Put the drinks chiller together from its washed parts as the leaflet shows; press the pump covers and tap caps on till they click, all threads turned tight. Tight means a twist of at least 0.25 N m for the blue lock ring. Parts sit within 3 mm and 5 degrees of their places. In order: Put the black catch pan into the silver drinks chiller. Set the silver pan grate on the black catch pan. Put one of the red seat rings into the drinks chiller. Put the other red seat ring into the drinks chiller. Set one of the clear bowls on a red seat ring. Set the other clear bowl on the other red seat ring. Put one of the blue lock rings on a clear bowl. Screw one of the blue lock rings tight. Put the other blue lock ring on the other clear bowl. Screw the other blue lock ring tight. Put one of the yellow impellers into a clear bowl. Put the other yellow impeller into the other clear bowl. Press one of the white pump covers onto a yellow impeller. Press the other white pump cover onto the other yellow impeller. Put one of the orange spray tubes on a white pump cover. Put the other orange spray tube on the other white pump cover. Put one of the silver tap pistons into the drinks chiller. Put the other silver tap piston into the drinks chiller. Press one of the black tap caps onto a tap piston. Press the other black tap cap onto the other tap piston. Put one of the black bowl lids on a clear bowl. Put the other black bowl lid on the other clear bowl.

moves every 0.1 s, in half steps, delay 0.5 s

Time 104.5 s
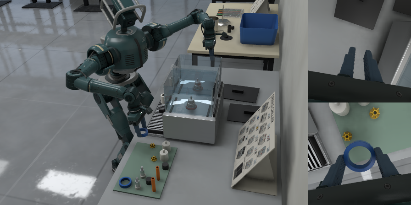C533 R468758581516598493464500407056e389697610 L573733712512599493472497404018e559692789

R548386541500480500500e557448514
R551392539500480500500e561448519
R562408536500478500500
R572430532500476500500
R573458526500478500500
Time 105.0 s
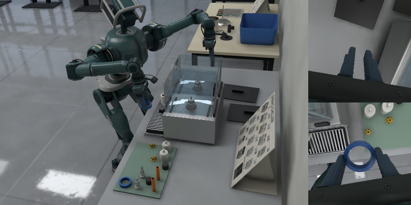C533 R475727596517599497482500402056e393685613 L573733712512599493472497404018e559692789

R562480517500484500500
R537492509500490500500
R512498503
hold
hold
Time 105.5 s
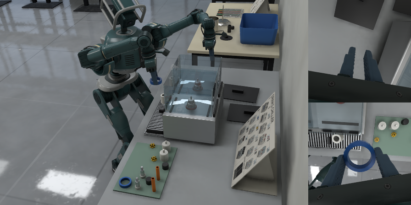C533 R490701606517599500502500400056e411672618 L573733712512599493472497404018e559692789

B500500501
B502496510
B505489527
B508482546
B511477558
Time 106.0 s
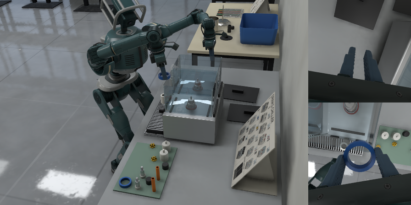C533 R499698609517599502510500401056e420671620 L573733712512599493472497404018e559692789

B512476562
B511477559
B509481548
L499500501 B506487532
B502495513
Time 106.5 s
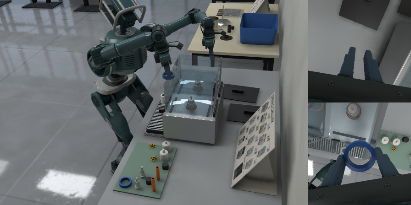C533 R506698610517599503517500401056e427671615 L572733718512599494479497402018e553692794

hold
hold
hold
hold
hold
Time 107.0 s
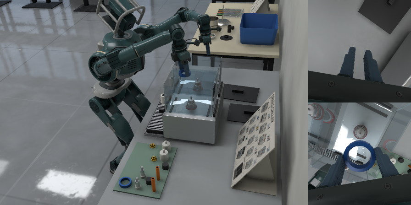C533 R524699613516599506535500406056e446671603 L570733731513599496497496400018e536692803

R509502521500492500500
R523504547500484500500
R537506577500472500500
R547506599500464500500
R551508609500462500500
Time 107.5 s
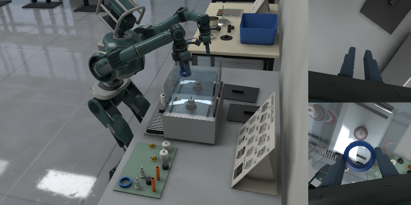C533 R525699613516599506536500407056e446671603 L569733732513599496498497400018e536692803

R549512610500462500500
R543524595501466499500
R535538577501472499500
R528564559501478499500e531520518
R523586547500482500500
